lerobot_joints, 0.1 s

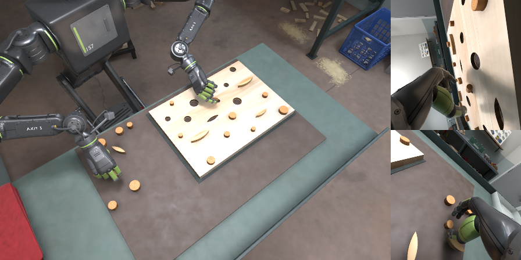R joints 89 68 -104 123 42 -65 79, 467 -286 58, 4 0 -100, 98 -17 4, 33, tips 15 23 124, 24 70 125, 6 71 126, -10 40 66, -21 39 60. L joints 88 51 -112 125 7 -67 33, 521 207 86, 63 52 -58, -64 77 0, 43, tips 15 -6 124, 15 -85 125, 6 -43 75, -10 -41 66, -21 -39 59. Torso joints 385. Base. Camera 921 -352 937, -34 38 -86, 74 67 0
{"right_j1.pos": 88.7, "right_j2.pos": 68.2, "right_j3.pos": -103.8, "right_j4.pos": 122.8, "right_j5.pos": 42.0, "right_j6.pos": -64.9, "right_j7.pos": 78.8, "right_grip.pos": 34, "right_thumb_x.pos": 14.6, "right_thumb_y.pos": 23.0, "right_thumb_z.pos": 124.3, "right_index_x.pos": 23.6, "right_index_y.pos": 70.3, "right_index_z.pos": 125.2, "right_middle_x.pos": 6.0, "right_middle_y.pos": 71.0, "right_middle_z.pos": 125.5, "right_ring_x.pos": -9.8, "right_ring_y.pos": 40.3, "right_ring_z.pos": 66.0, "right_little_x.pos": -21.5, "right_little_y.pos": 39.3, "right_little_z.pos": 59.7, "left_j1.pos": 87.9, "left_j2.pos": 51.5, "left_j3.pos": -112.0, "left_j4.pos": 124.8, "left_j5.pos": 7.5, "left_j6.pos": -66.8, "left_j7.pos": 32.7, "left_grip.pos": 45, "left_thumb_x.pos": 14.9, "left_thumb_y.pos": -5.5, "left_thumb_z.pos": 124.2, "left_index_x.pos": 15.1, "left_index_y.pos": -84.6, "left_index_z.pos": 125.2, "left_middle_x.pos": 5.9, "left_middle_y.pos": -43.5, "left_middle_z.pos": 74.7, "left_ring_x.pos": -10.3, "left_ring_y.pos": -40.6, "left_ring_z.pos": 65.8, "left_little_x.pos": -21.1, "left_little_y.pos": -38.9, "left_little_z.pos": 59.4, "t1.pos": 385.3, "forward.pos": 0.0, "left.pos": 0.0, "turn_left.pos": 0.0}

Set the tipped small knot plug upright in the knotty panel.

{"right_j1.pos": 88.7, "right_j2.pos": 68.3, "right_j3.pos": -103.8, "right_j4.pos": 122.8, "right_j5.pos": 42.0, "right_j6.pos": -64.9, "right_j7.pos": 78.8, "right_grip.pos": 34, "right_thumb_x.pos": 14.7, "right_thumb_y.pos": 23.6, "right_thumb_z.pos": 124.7, "right_index_x.pos": 23.5, "right_index_y.pos": 70.4, "right_index_z.pos": 125.7, "right_middle_x.pos": 6.0, "right_middle_y.pos": 71.0, "right_middle_z.pos": 125.5, "right_ring_x.pos": -9.8, "right_ring_y.pos": 40.3, "right_ring_z.pos": 66.1, "right_little_x.pos": -21.3, "right_little_y.pos": 39.3, "right_little_z.pos": 59.8, "left_j1.pos": 86.7, "left_j2.pos": 51.3, "left_j3.pos": -112.2, "left_j4.pos": 124.3, "left_j5.pos": 6.0, "left_j6.pos": -66.7, "left_j7.pos": 33.3, "left_grip.pos": 27, "left_thumb_x.pos": 14.9, "left_thumb_y.pos": -18.7, "left_thumb_z.pos": 124.2, "left_index_x.pos": 15.1, "left_index_y.pos": -72.2, "left_index_z.pos": 125.2, "left_middle_x.pos": 6.2, "left_middle_y.pos": -43.5, "left_middle_z.pos": 74.7, "left_ring_x.pos": -10.4, "left_ring_y.pos": -40.5, "left_ring_z.pos": 65.9, "left_little_x.pos": -20.8, "left_little_y.pos": -38.9, "left_little_z.pos": 59.3, "t1.pos": 385.3, "forward.pos": 0.1, "left.pos": 0.1, "turn_left.pos": 0.0}
